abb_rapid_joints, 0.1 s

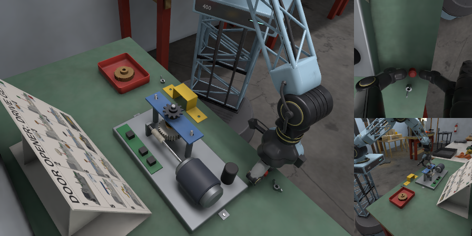R joints -6 54 36 94 -41 46 -95, 680 367 5, 0 0 -100, -91 42 0, 26, tips 0 -26 158, 30 122 160, 0 23 160, -30 124 157. Torso joints 496. Camera 1167 286 676, -61 -26 -75, -46 89 7
MoveAbsJ [-6.3,54.3,35.8,93.7,-41.2,45.9,-94.7], vmax, fine, tool0;
g_MoveTo 26.0;
Set_thumb [0.0,-26.0,158.1];
Set_index [30.3,121.5,159.9];
Set_middle [0.0,23.3,160.2];
Set_ring [-30.3,124.4,157.2];
Set_torso [495.7];

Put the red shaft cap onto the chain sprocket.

g_MoveTo 16.8;
Set_thumb [0.0,-21.8,158.2];
Set_index [30.3,124.9,156.5];
Set_middle [0.0,18.1,160.2];
Set_ring [-30.3,124.3,157.3];
